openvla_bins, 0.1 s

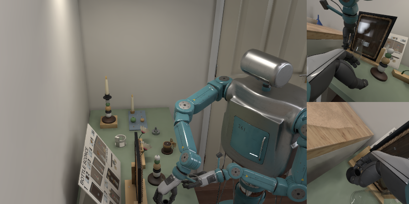R 53 430 1246, -2 88 48, -94 14 -30, 21, tips 15 29 124, 24 65 125, 6 66 125. L 166 372 1410, -74 19 64, 59 -27 76, 54, tips 15 -12 124, 21 -81 125, 4 -81 125. Base. Camera 1068, 2 -88 -48

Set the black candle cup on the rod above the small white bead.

126 113 118 128 111 119 18 128 127 128 128 129 128 128 128 128 128 128 128 128 128 128 143 128 128 128 128 128 128 128 128 128 128 128 128
